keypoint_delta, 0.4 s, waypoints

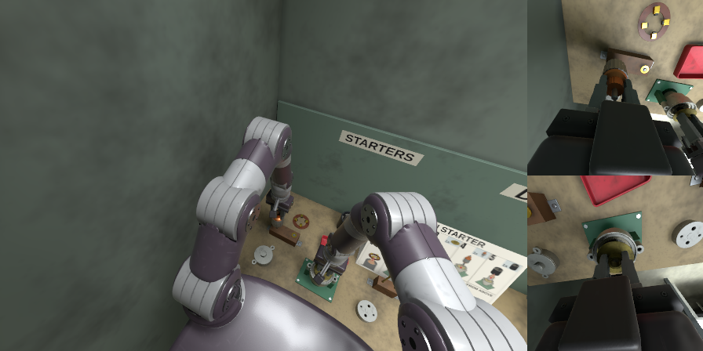R 219 804 252, 0 100 1, 87 0 -49, 24. L 60 765 458, 0 100 0, 87 0 -49, 30. Base. Camera 929, 0 75 66, 100 0 0

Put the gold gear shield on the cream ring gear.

R499500501508500495490500505 L500501500491500505509500495 B500500500
